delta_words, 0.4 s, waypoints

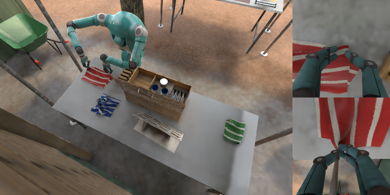R -705 1311 1155, -1 100 -1, -39 -1 -92, 0, tips 0 -1 144, 12 1 144, -12 2 146. L -468 1353 1102, -1 100 1, 92 2 -39, 18, tips 0 18 146, 12 -17 147, -12 -17 146. Base. Camera 1382, -3 87 49, 100 3 0

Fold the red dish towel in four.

R down 1 tipaway 0t500513492i500493497m500488493 L left 2 down 4 tipaway 0 open 1t500500500i500500500m500500500 B500500500
